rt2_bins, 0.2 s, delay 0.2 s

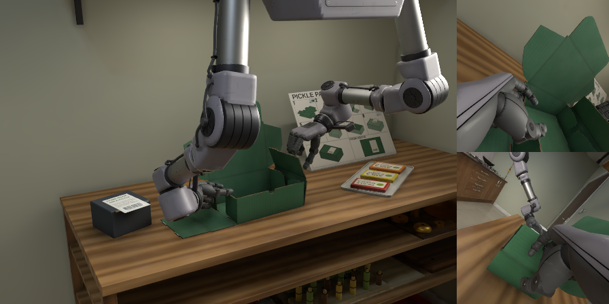R 266 -149 110, 1 36 -93, 2 93 36, 25, tips 15 19 124, 23 74 125, 5 44 74, -11 41 66, -27 37 60. L 284 111 74, -2 -97 -22, -100 0 9, 22, tips 18 -21 124, 23 -72 125, 5 -43 72, -11 -41 64, -27 -38 58. Base. Camera -748 745 525, 81 -52 -27, -54 -84 -3

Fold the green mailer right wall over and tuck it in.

0 128 138 120 111 128 128 187 128 128 128 128 128 128 128 128 128 128 128 128 128 128 128 128 128 128 128 128 128 190 128 128 128 128 128 128 128 128 128 128 128 128 128 128 128 128 128 128
